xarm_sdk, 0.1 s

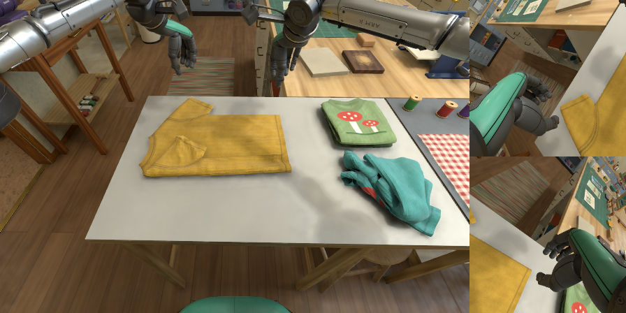R 648 -114 1005, -5 0 -100, 100 1 -5, 36, tips 15 21 125, 21 72 125, 4 72 125, -13 73 122, -27 74 109. L 702 142 1004, -4 3 -100, -88 48 5, 36, tips 15 -22 124, 21 -72 125, 4 -73 125, -13 -73 122, -28 -75 109. Base. Head 0 46. Camera 120 0 1323, 63 0 -78, 0 -100 0
right.set_servo_cartesian([647.6, -114.2, 1004.9, -177.1, 0.2, 90.5])
right.set_gripper_position(318)
right.move_thumb(14.8, 21.3, 124.6)
right.move_index(21.3, 71.9, 125.4)
right.move_middle(4.0, 72.5, 125.0)
right.move_ring(-12.8, 73.1, 121.9)
right.move_little(-27.5, 74.3, 109.4)
left.set_servo_cartesian([702.4, 141.8, 1004.0, 177.0, 0.5, -118.6])
left.set_gripper_position(316)
left.move_thumb(15.0, -21.8, 124.1)
left.move_index(20.9, -72.3, 125.2)
left.move_middle(4.3, -72.6, 125.4)
left.move_ring(-12.6, -72.9, 121.8)
left.move_little(-28.0, -74.6, 109.3)
base.move(0.0, 0.0, 0.0)
head.move(-0.1, 45.9)

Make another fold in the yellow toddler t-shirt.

right.set_servo_cartesian([647.9, -114.2, 993.4, -177.1, 0.2, 90.5])
right.move_thumb(15.0, 21.1, 124.6)
right.move_index(21.2, 71.8, 125.4)
right.move_middle(4.1, 72.5, 125.0)
right.move_little(-27.4, 74.5, 109.4)
left.set_servo_cartesian([702.7, 140.8, 993.6, 177.0, 0.5, -118.6])
left.set_gripper_position(320)
left.move_thumb(15.2, -20.9, 124.1)
left.move_index(20.9, -72.3, 125.1)
left.move_middle(4.4, -72.7, 125.4)
left.move_ring(-12.5, -72.9, 121.7)
left.move_little(-28.0, -74.8, 109.3)
